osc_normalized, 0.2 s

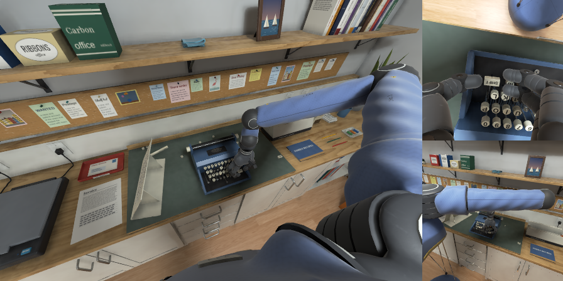R 520 -355 73, 0 0 -100, -10 99 0, 35, tips 0 -29 159, 15 27 160, -15 29 160. Base. Head -20 45. Camera 132 -36 805, 66 -24 -71, -34 -94 0

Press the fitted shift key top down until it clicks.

[-0.003, -0.032, 0.010, -0.042, 0.003, 0.000, 0.54, 0.000, 0.000, 0.000, 0.000, 0.000, 0.000, 0.000, -0.011, 0.000, 0.000, 0.000, 0.000, 0.000, 0.000]
